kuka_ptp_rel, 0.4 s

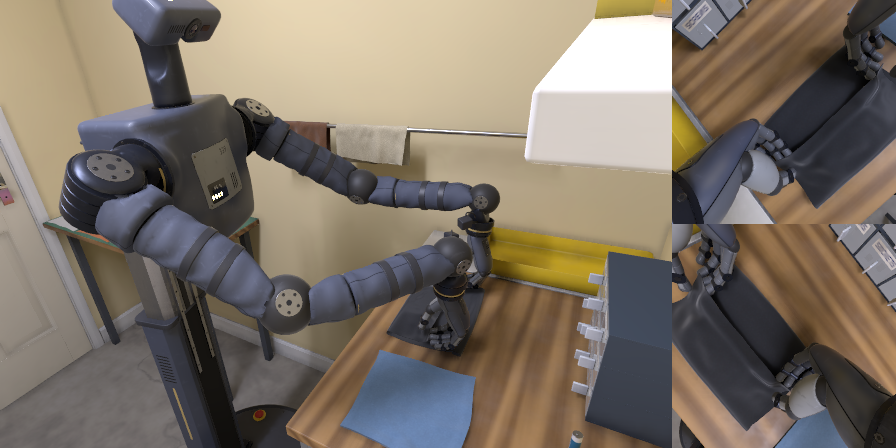R joints 53 -2 -52 54 45 -89 38, 542 41 167, -62 8 -78, 78 13 -61, 15, tips 15 31 124, 21 61 125, 4 61 125, -13 62 122, -28 64 109. L joints 51 17 -30 50 41 -95 -10, 584 242 167, -62 10 -78, -71 35 61, 15, tips 15 -32 124, 21 -61 125, 4 -62 125, -13 -62 122, -28 -64 109. Torso joints 830. Base. Camera 608 -653 768, -32 84 -44, 95 31 -8

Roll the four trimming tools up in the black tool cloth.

R: PTP_REL {A1 2.61, A2 0.36, A3 -1.04, A4 -2.91, A5 2.55, A6 0.74, A7 -1.54}
R: GRIP(15.9)
R: SET_index({index_x 0.6, index_y 1.2, index_z -0.1})
R: SET_middle({middle_x 0.0, middle_y 1.0, middle_z 0.1})
R: SET_ring({ring_x 0.1, ring_y 1.2, ring_z 0.0})
L: PTP_REL {A1 4.14, A2 -1.74, A3 -0.40, A4 -7.23, A5 -0.39, A6 1.62, A7 -2.59}
L: GRIP(16.5)
L: SET_ring({ring_x 0.0, ring_y -1.2, ring_z 0.0})
